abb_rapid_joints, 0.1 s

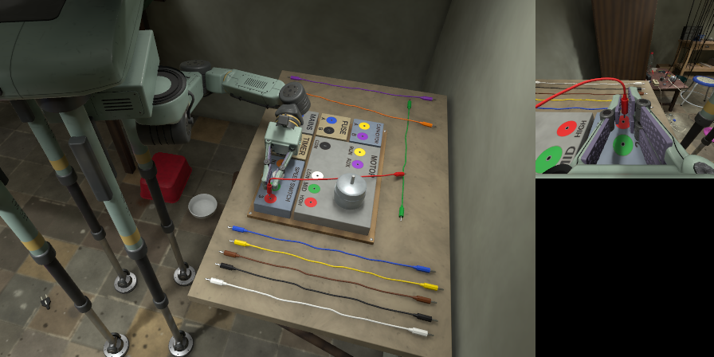R joints -88 70 90 135 34 70 69, 464 -113 99, -34 -91 -23, -94 34 1, 11. Torso joints 604. Base. Camera 405 -749 845, 5 65 -76, 100 -8 0
MoveAbsJ [-87.8,70.3,90.4,134.7,34.4,69.7,69.4], vmax, fine, tool0;
g_MoveTo 10.6;
Set_torso [603.9];
Set_base [0.0,0.0,0.0];

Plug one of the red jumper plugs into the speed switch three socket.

MoveAbsJ [-87.8,70.3,90.3,134.7,34.3,69.7,69.3], vmax, fine, tool0;
g_MoveTo 0.2;
Set_base [-0.1,0.0,0.0];
